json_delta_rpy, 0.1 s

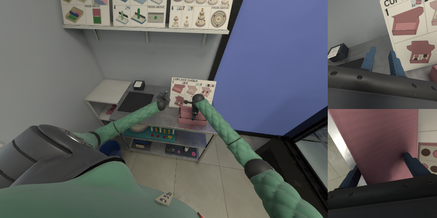R 829 147 107, 24 9 -97, 91 33 25, 94. L 828 426 206, 91 30 -27, 13 -86 -49, 31. Base. Head 30 46. Camera 134 45 840, 60 34 -72, 50 -87 0

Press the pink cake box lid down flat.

{"right": {"position": {"x": -2.3, "y": -0.9, "z": -0.3}, "rotation": {"roll": -1.0, "pitch": 2.8, "yaw": 0.0}, "grip": 0.91}, "left": {"position": {"x": 2.5, "y": 22.8, "z": -5.9}, "rotation": {"roll": 2.5, "pitch": 1.4, "yaw": -0.8}}}
